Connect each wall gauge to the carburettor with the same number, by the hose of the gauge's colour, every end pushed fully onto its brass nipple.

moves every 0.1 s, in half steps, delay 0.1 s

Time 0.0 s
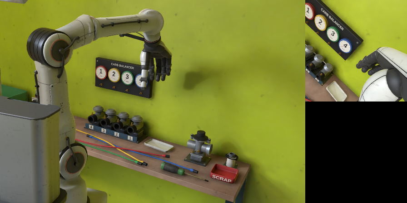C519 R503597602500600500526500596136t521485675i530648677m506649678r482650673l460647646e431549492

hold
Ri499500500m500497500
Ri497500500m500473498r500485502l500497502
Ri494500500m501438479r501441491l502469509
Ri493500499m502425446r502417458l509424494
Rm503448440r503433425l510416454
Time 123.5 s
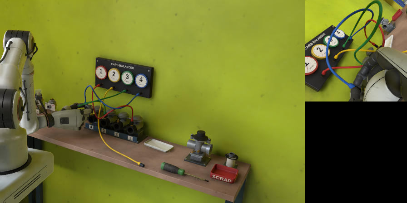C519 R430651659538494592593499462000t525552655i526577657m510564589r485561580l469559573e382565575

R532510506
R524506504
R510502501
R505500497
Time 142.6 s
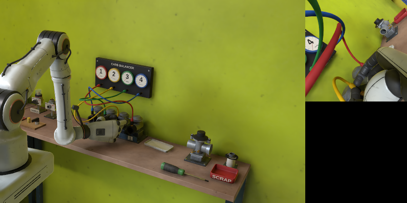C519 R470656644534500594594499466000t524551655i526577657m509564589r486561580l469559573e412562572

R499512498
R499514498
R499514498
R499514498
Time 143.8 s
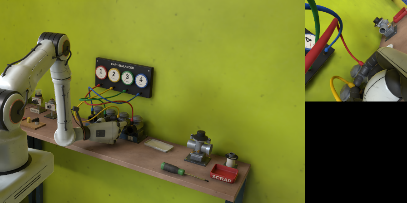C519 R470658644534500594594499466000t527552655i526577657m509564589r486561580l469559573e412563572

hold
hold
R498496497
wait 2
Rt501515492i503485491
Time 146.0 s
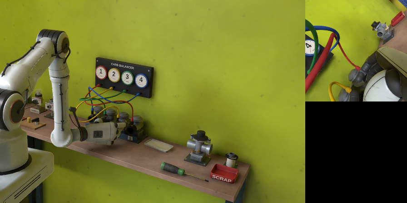C519 R468656635534501594594500466010t525544655i525590657m509562605r486557594l470556583e412559570

R486496411
R486494411
R486496411l501500500
R486496411
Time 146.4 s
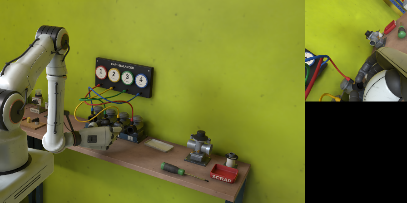C519 R464655616534502594594500466010t525544655i525590657m509562605r486557594l469555584e413556569

R490496429
R492498449
R498500473
R498500489
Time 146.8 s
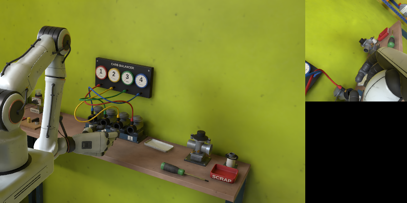C519 R462655602533502594594500467010t525544655i525590657m509562605r486557594l470556584e414558569

hold
hold
hold
hold
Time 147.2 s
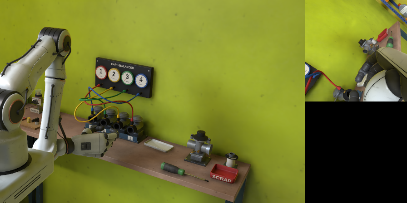C519 R462655602534501594594499466010t525544655i525590657m509562605r486557594l470556584e414558570

hold
hold
hold
hold
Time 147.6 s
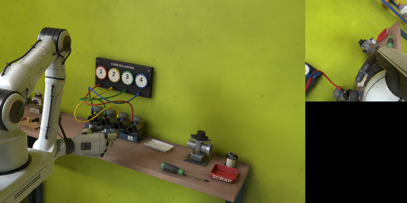C519 R462655602534501594594499466010t525544655i525590657m509562605r486557594l470556584e414558570

hold
hold
hold
hold
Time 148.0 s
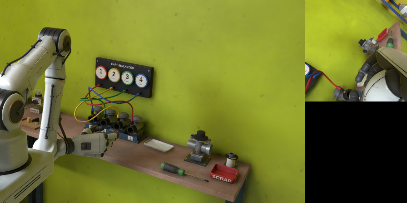C519 R462655602534501594594499466010t525544655i525590657m509562605r486557594l470556584e414558570

done
